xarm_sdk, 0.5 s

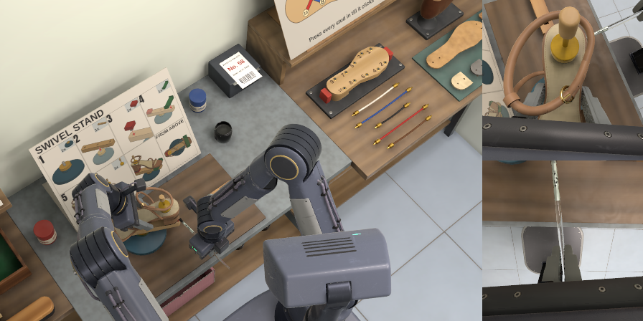R 351 -71 918, 0 0 -100, 11 -99 0, 4. L 527 11 927, -21 -45 -86, -90 43 0, 51. Base. Camera -161 325 2590, 35 -32 -88, -62 -78 4
right.set_servo_cartesian([350.9, -70.9, 917.8, 179.9, 0.1, 6.3])
right.set_gripper_position(34)
left.set_servo_cartesian([526.9, 10.8, 926.7, 180.0, -30.1, -115.3])
left.set_gripper_position(393)
base.move(0.0, 0.0, 0.0)

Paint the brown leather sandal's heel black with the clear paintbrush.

right.set_servo_cartesian([391.7, -88.2, 919.7, 179.8, 0.5, 32.6])
right.set_gripper_position(0)
left.set_servo_cartesian([527.2, 10.7, 925.9, 179.9, -30.2, -115.2])
left.set_gripper_position(251)
base.move(0.2, -0.1, 0.0)
